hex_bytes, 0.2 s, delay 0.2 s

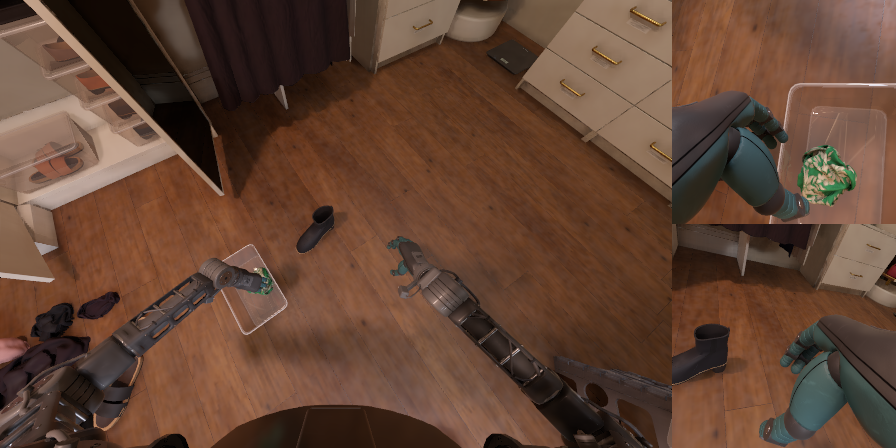R 178 696 154, -26 96 7, 2 -7 100, 64, tips 15 7 124, 21 86 125, 4 87 125, -13 87 122. L -339 887 101, -40 90 16, -88 -43 20, 66, tips 15 -7 125, 21 -87 125, 4 -88 125, -12 -89 122. Base. Head 0 69. Camera 1150, 0 93 36, 100 0 0

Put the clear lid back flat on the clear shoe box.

8008008008008008005408008008008008008008008008008008008007687DB68F8A39304BB85A80C7EC80180081180280080880A800800800800800800800800
